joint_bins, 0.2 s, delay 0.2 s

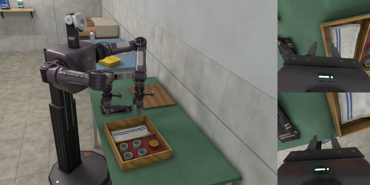R joints 94 -5 -110 113 -70 -5 -8, 256 65 108, 0 0 -100, 57 -82 0, 45. L joints 105 40 -127 110 -61 2 12, 435 191 108, 0 0 -100, 58 -82 0, 44. Torso joints 780. Base. Camera 1064 -1046 1027, -40 78 -48, 88 48 5

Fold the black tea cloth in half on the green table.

128 128 128 129 128 128 129 104 128 128 128 129 128 128 128 102 128 108 148 128
